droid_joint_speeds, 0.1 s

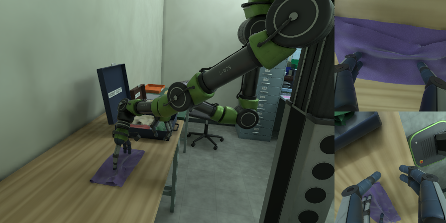R joints -7 -8 118 -18 -74 -153, 465 -206 898, 0 0 -100, -94 34 0, 40, tips 0 -29 146, 12 28 147, -12 28 147. L joints -32 47 29 -35 -95 -56, 618 -43 840, 4 -1 -100, 4 100 -1, 122, tips 0 70 145, 12 -69 147, -12 -69 147. Torso joints 676. Base. Camera 291 768 1356, 14 -94 -31, -99 -16 5

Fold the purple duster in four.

[0.00, 0.00, 0.00, 0.00, 0.00, 0.00, 0.68, 0.000, 0.000, 0.000, 0.000, 0.000, 0.000, 0.000, 0.000, 0.000, -0.01, 0.00, -0.05, 0.00, 0.03, 0.03, 0.04, 0.000, 0.000, 0.000, 0.000, 0.000, 0.000, 0.000, 0.000, 0.000, 0.000, 0.000, 0.000, 0.00]
